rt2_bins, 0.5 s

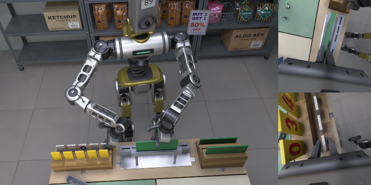R 444 -271 74, -6 -50 -86, -99 12 0, 24. L 567 -15 221, -3 -26 -97, -99 12 0, 7. Base. Camera 1230 -187 1322, -67 9 -74, 16 99 -2

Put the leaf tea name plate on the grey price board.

0 128 128 128 128 128 128 199 128 128 120 128 128 128 255 128 128 128
